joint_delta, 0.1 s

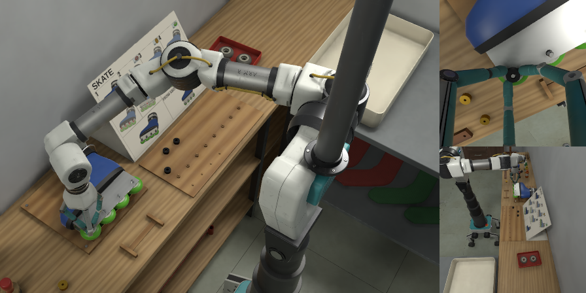R joints 89 -10 -115 59 -78 68 39, 499 213 92, 0 0 -100, -88 -47 0, 19, tips 0 -16 199, 14 9 200, -15 0 199. Torso joints 445. Base. Camera -178 689 1487, 30 -52 -80, -84 -55 4

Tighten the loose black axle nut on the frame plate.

R501500501501500501501503t500498500i501501500m499500500
